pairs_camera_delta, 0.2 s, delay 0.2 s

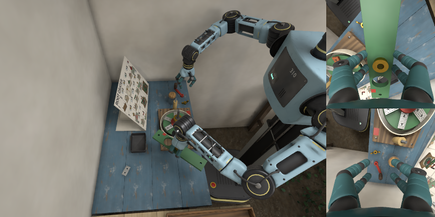R 136 -153 1090, -2 61 79, -97 18 -16, 44, tips 18 -30 131, 19 30 131, -19 31 131, -19 -30 131. L 80 200 872, -2 60 80, -60 63 -49, 51, tips 19 33 130, 19 -34 131, -19 -34 131, -19 33 131. Base. Camera 959, 2 -61 -79

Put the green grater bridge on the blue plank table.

R: position x=+0 y=+0 z=+0 grip=+1 index index_x=+0 index_y=+0 index_z=+0 middle middle_x=+0 middle_y=+0 middle_z=+0 ring ring_x=+0 ring_y=+0 ring_z=+0 | L: position x=-4 y=+87 z=+36 rotation rx=-0.2 ry=-6.6 rz=-8.1 grip=-15 thumb thumb_x=+0 thumb_y=-32 thumb_z=-11 index index_x=+0 index_y=+48 index_z=-22 middle middle_x=+0 middle_y=+48 middle_z=-22 ring ring_x=+0 ring_y=-47 ring_z=-22 | base forward=+0 left=+0 turn_left=+0.0
